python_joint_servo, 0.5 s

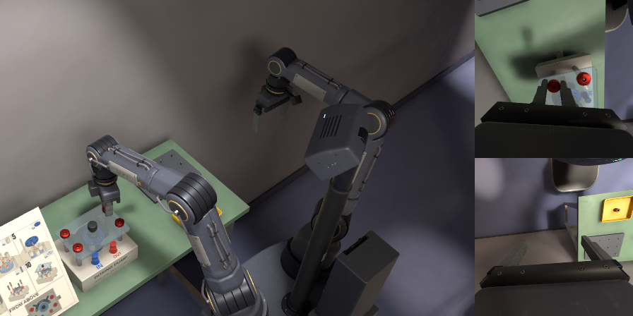R joints -27 6 -15 84 -18 95 11, 396 -243 256, 0 0 -100, 0 100 0, 110. L joints -21 21 -32 83 -9 76 66, 476 304 146, 0 0 -100, -96 29 0, 25. Torso joints 433. Base. Camera -464 889 1479, 46 -54 -71, -67 -73 12
right.servo_j([-0.470, 0.098, -0.263, 1.468, -0.318, 1.651, 0.195])
right.gripper.move(0.110)
left.servo_j([-0.361, 0.372, -0.551, 1.442, -0.154, 1.331, 1.152])
left.gripper.move(0.025)
torso.move(0.433)
base.move(0.000, 0.000, 0.000)

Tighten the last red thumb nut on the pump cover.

right.servo_j([-0.470, 0.099, -0.263, 1.467, -0.318, 1.651, 0.195])
left.servo_j([-0.206, 0.346, -0.338, 1.441, -0.235, 1.337, 0.049])
left.gripper.move(0.000)
